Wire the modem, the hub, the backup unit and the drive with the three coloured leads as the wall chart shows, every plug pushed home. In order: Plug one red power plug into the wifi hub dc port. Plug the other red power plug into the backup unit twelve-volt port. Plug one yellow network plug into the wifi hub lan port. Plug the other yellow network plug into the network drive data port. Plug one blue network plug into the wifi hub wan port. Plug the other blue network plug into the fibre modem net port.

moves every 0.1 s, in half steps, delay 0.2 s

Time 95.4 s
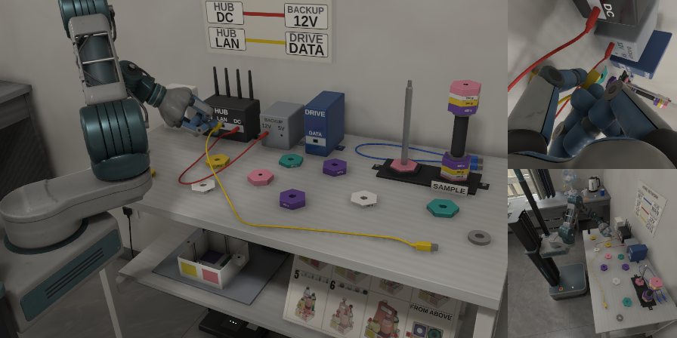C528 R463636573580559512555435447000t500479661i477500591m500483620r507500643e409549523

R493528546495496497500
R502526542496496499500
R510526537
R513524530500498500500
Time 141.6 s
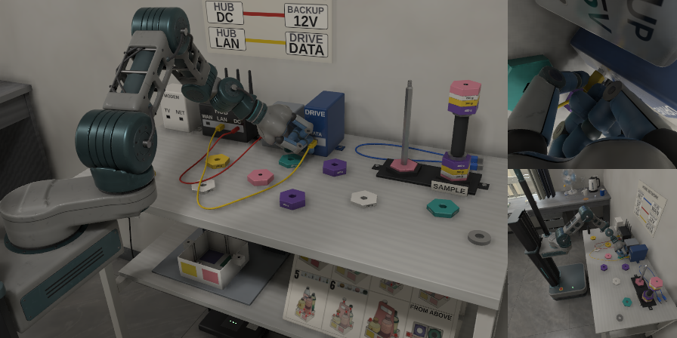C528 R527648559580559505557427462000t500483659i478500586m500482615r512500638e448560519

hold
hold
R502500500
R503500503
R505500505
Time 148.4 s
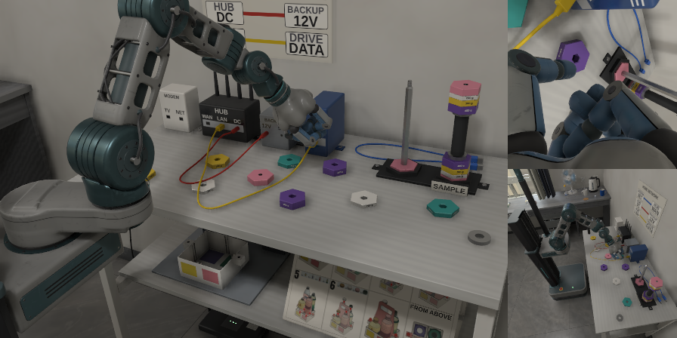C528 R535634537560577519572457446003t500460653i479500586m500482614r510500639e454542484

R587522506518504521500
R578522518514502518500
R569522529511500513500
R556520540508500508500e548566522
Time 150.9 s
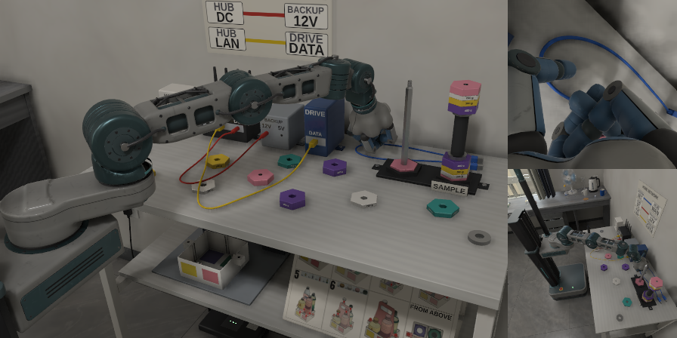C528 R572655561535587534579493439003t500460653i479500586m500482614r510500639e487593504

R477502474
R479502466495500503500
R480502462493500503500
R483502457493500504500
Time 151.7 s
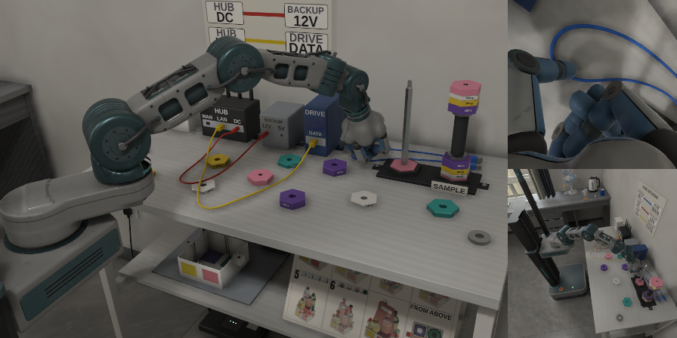C528 R566656549531591528578492439003t500460653i479500586m500482614r510500639e484573500

R488502440492504506500
R486502439490504506500
R481502442490504506500
R474502445490504506500
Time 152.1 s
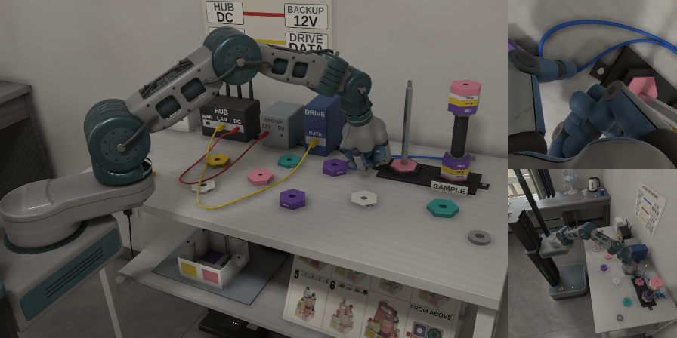C528 R563656536528593523578492437003t500460653i479500586m500482614r510500639e484567495

R469502447490504506500
R464502450490502506500
R463500450490502506500
R461500450490504506500
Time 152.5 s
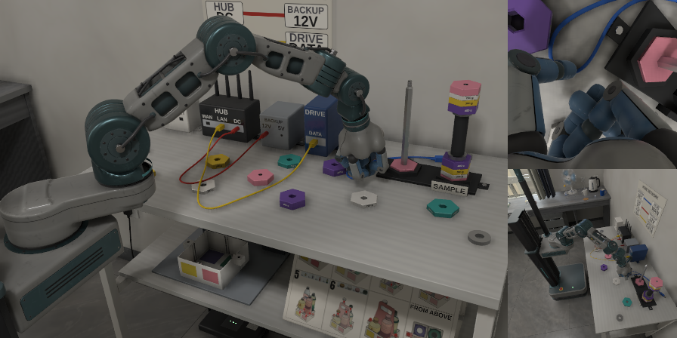C528 R558656524525595517576491436003t500461653i479500586m500482614r510500639e482561491

R460500451490504506500
R462500454490502506500
R462500454490502506500
R462500452490502506500
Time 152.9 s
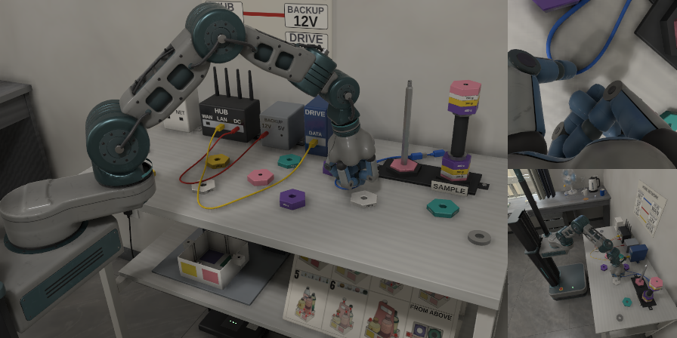C528 R550656513521597510575490434003t500461653i479500586m500482614r510500639e477554488

R462500452492502506500
R463500450493504504500
R463500450491504504500t500501500
R462500452490502506500t500502499
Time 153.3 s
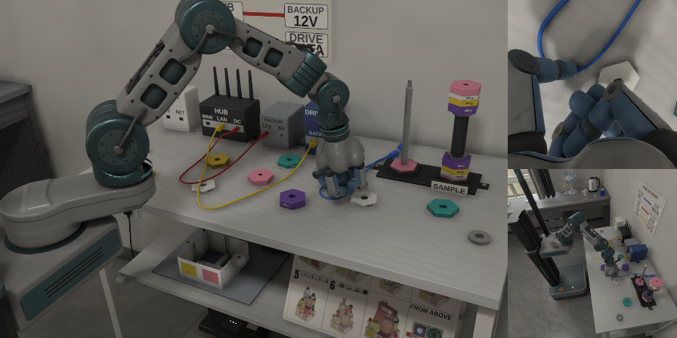C528 R541655502518598504574489434003t500460653i479500586m500482614r510500639e474549485

R464500452492502506500t500503499
R464500450493504504500t500503499
R463498450493504504500
R459500447492502506500
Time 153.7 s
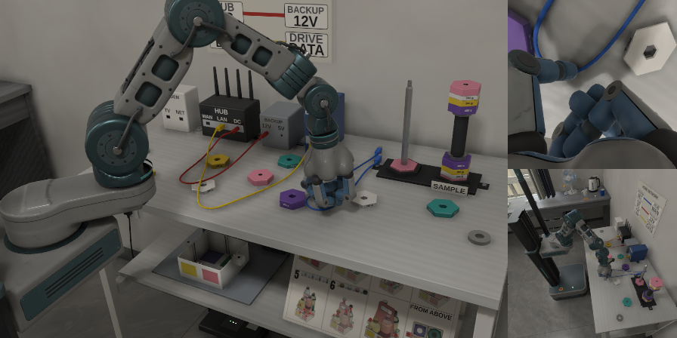C528 R533656491514599498573488433001t500462652i479500586m500482614r510500639e470545481

R460502443490502506500
R462502446491502504500
R465498457493502504500
R480498473495502503500
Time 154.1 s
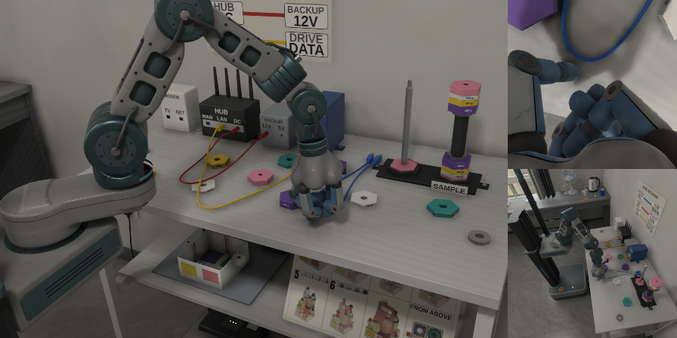C528 R525655480512599492572486432000t500464652i479500586m500482614r510500639e466542478

R494500490
hold
hold
R509488513502500500500
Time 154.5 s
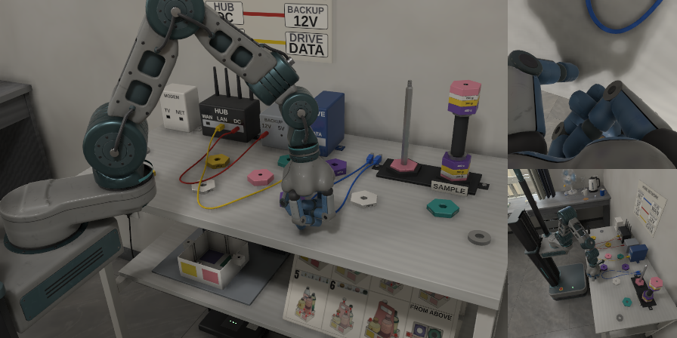C528 R521655474510599489571485431000t500464652i479500586m500482614r510500639e464540476

R520478527502500499500
R528480538503500497500
R534490545505500497500
R537496550
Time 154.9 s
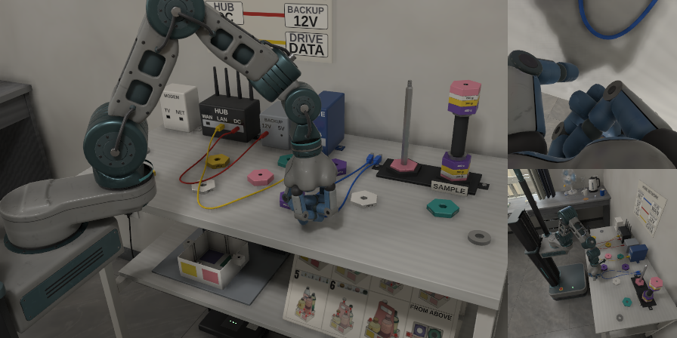C528 R523653477510599490571486431000t500464652i479500586m500482614r510500639e463540477

R539500550502500499500
R533506545502500499500
R525512535
R516516520
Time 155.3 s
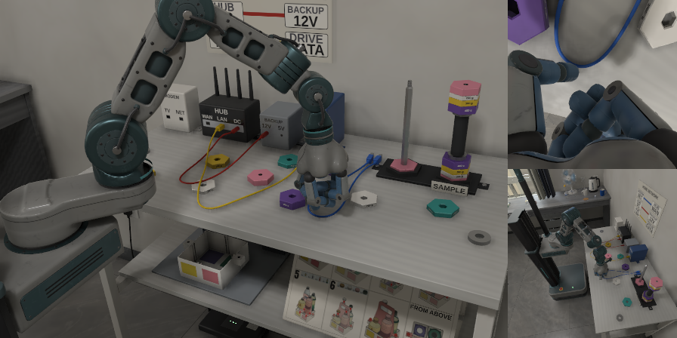C528 R531652488511599492571487431000t500464652i479500586m500482614r510500639e468544483

R506518508
R497514497
R488508489
R482504481
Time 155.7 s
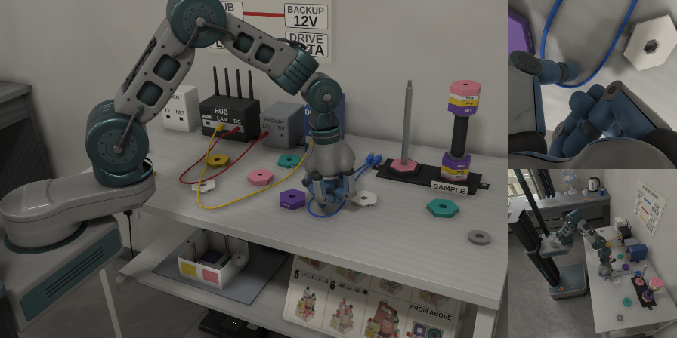C528 R534655492511599493571487431000t500464652i479500586m500482614r510500639e471547484

R479502475498500500500t500501500
R480500473498500501500t500501500
R479500475498500501500
R477500474496500501500t500502499
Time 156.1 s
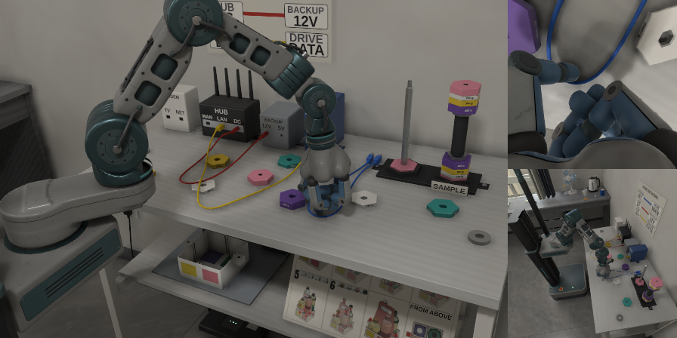C528 R531656489512599492571486431000t500465651i479500586m500482614r510500639e469545483

R475500474495500503500t500503498
R477500474t500503498
R478500472498500501500
R474500469495500503500
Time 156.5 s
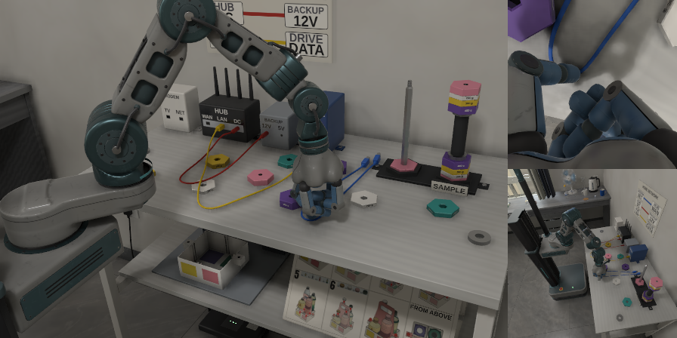C528 R526656483511599490571485431000t500467650i479500586m500482614r510500639e467543481

R472500469
R475502467497500503500
R480500473498500501500
R479500476496500501500
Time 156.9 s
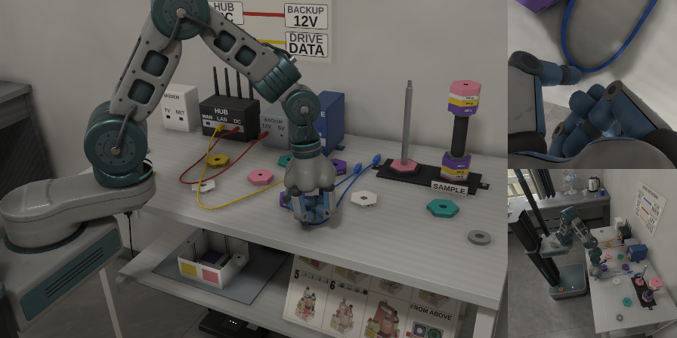C528 R521656477509599488571485431000t500469649i479500586m500482614r510500639e465541478

R478500478
R487498487498500501500
hold
R500500502500500502500
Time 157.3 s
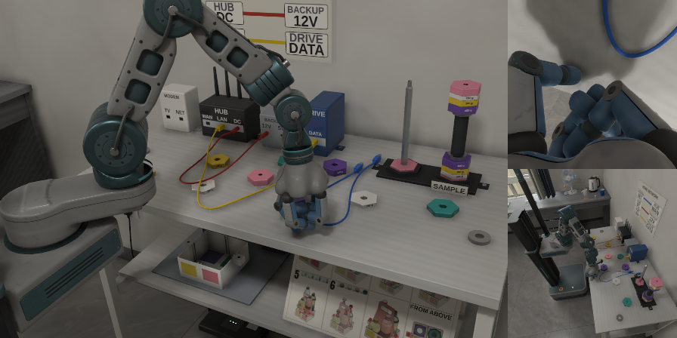C528 R517656471509599486571484432000t500469649i479500586m500482614r510500639e462539476

hold
hold
R507488506
R515476516
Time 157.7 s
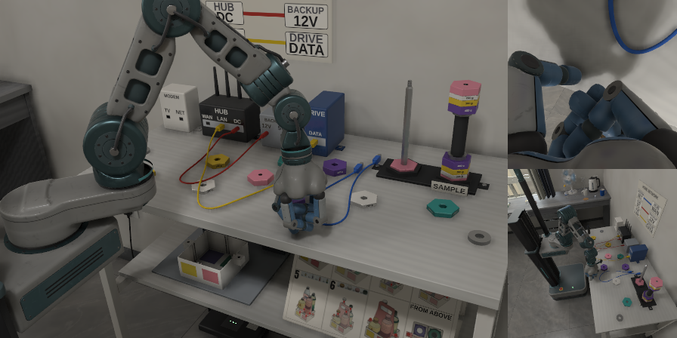C528 R516656471508599486571484432000t500469649i479500586m500482614r510500639e462539476

R525476522504500499500
R535484527506500499500
R543492529506500499500
R549496534509500498500
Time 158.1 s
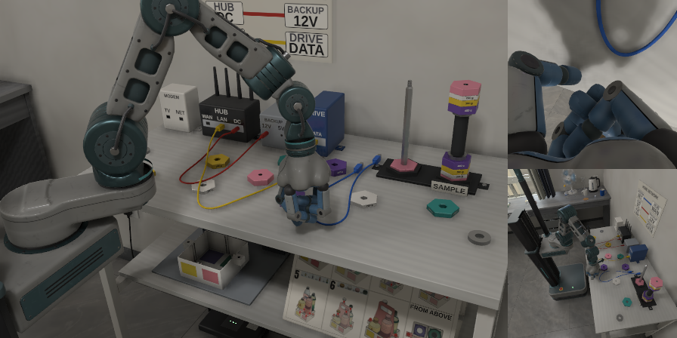C528 R519652474508599487571485432000t500469649i479500586m500482614r510500639e462539477

R551498535509500498500
R548498530509500498500
R530500520
hold
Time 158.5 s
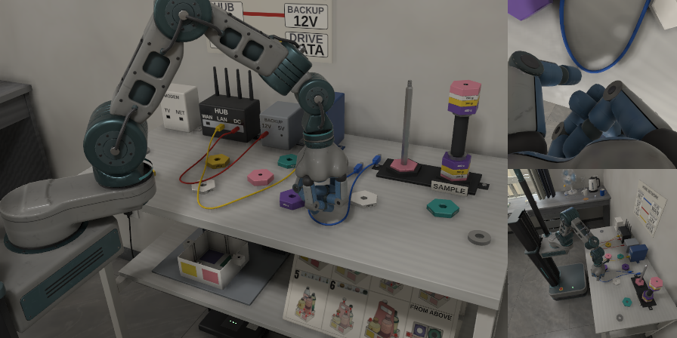C528 R530651482508599493571489431000t500469649i479500586m500482614r510500639e468543479

hold
R498498500
Rt500494506r496500506
Rt500493508
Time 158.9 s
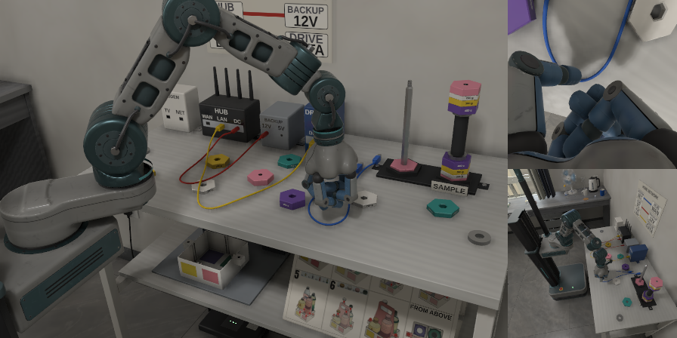C528 R533651484509599494571490431000t500469649i479500586m500482614r510500639e469544479

Rt500494507
Rt500497503
Rt500499501
hold
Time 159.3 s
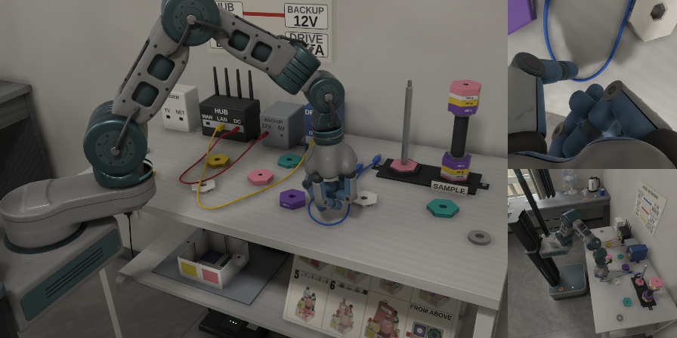C528 R533651484509599495571490431001t500462656i479500586m500482615r506500644e469544479

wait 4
R504510499
R507520497
R506520493
R498512489
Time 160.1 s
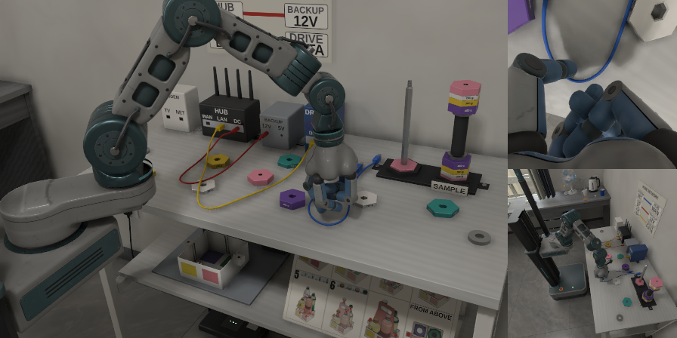C528 R533652483509599494571490431002t500461657i479500586m500482615r506500644e470544479

R492506484
R487504478
R484500474498500501500
R480500473
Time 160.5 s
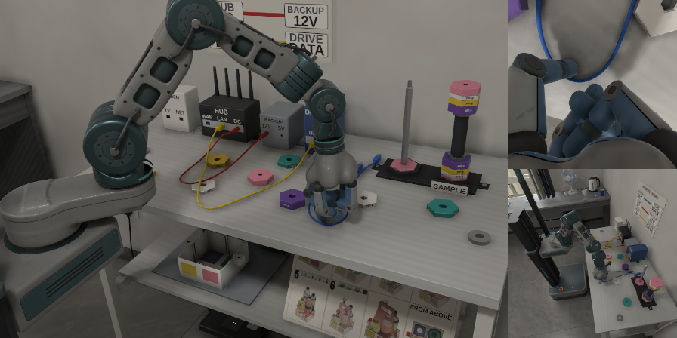C528 R533655481509599495571490431002t500461657i479500586m500482615r506500644e471545478

R480500473498500501500
R480500471498500501500t500500501
R480500471497500503500
R480500471497500503500
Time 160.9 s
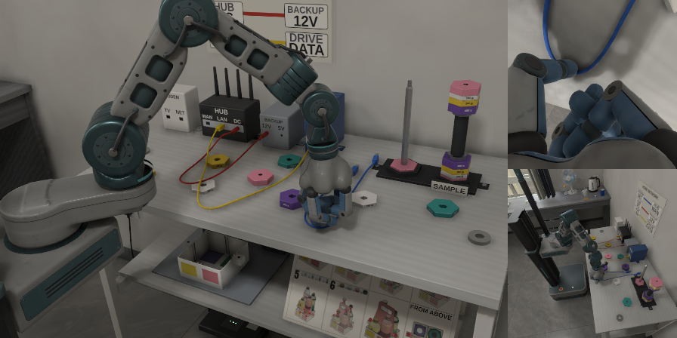C528 R529655475508599493571489431002t500461657i479500586m500482615r506500644e469543475

R478502470
R480502471496500501500t500500499
R488502483t500499499
Rt500498499
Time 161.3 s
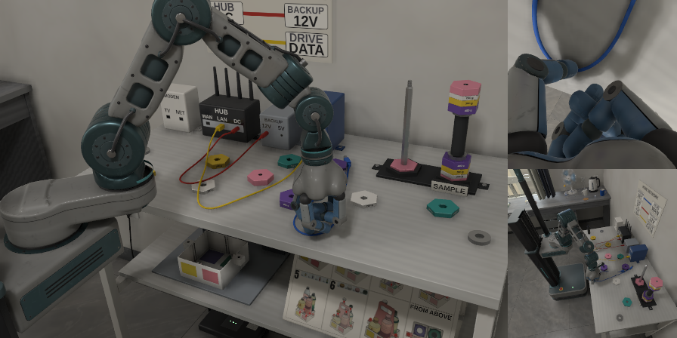C528 R524654468507599492571489431002t500462658i479500586m500482615r506500644e467542472

Rt500498499
R500500500t500498500
R498500501t500498501
R488500505498500501500t500500502
R477502509497500505500t500501502
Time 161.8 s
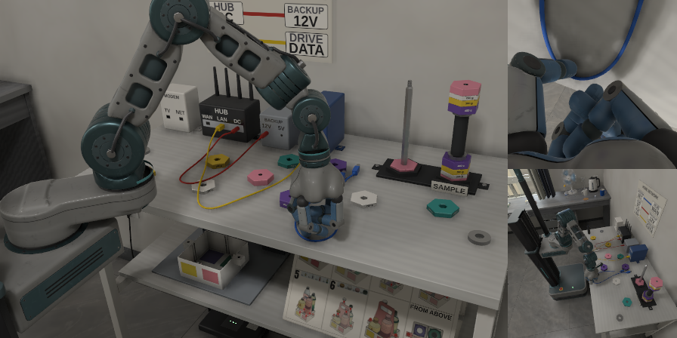C528 R524655467506599490571489431003t500460656i479500586m500482615r506500644e466541472

R470502513497500505500t500501502
R468504513495500505500
R466504514495500505500t500496502
R465504516497500505500t500492501
